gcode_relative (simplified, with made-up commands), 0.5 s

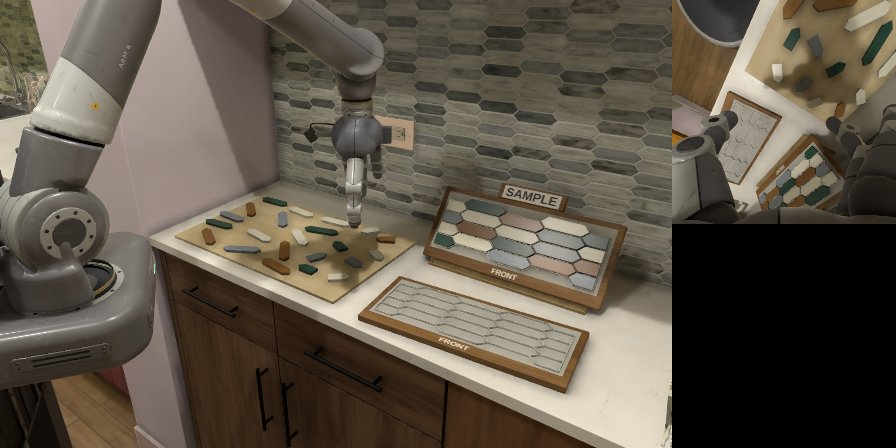R 561 232 184, 0 0 -100, 38 92 0, 123, tips 0 -76 176, 30 125 157, 0 70 178, -30 125 157. Base. Camera 268 -753 620, 22 88 -43, 97 -26 -3

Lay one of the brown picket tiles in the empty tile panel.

G91 G1 X-48.7 Y36.6 Z-47.1 A-0.2 B-0.1 C-32.6 S87.0
M100 (thumb) 0.0 11.6 -0.8
M100 (middle) 0.0 -18.4 -1.7
